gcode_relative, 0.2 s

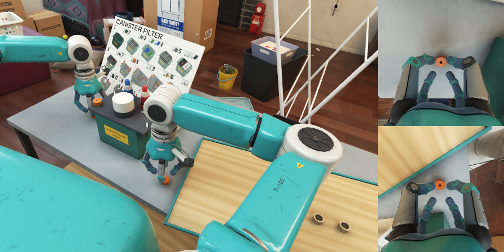R 384 -95 51, 0 1 -100, -30 95 1, 33, tips 0 -23 123, 24 0 123, 0 23 123, -23 0 123. L 551 253 39, 0 0 -100, 58 -81 0, 34, tips 0 23 124, 23 0 123, 0 -24 124, -24 0 123. Base. Camera -12 -280 566, 74 23 -63, 35 -94 6

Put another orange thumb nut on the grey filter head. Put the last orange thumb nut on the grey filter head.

T1 G91 G1 X0.5 Y-1.8 Z-6.4 A-0.2 B-0.1 C0.3 S33.3
T2 G91 G1 X-0.3 Y0.0 Z-4.6 A0.2 B0.1 C0.0 S33.2
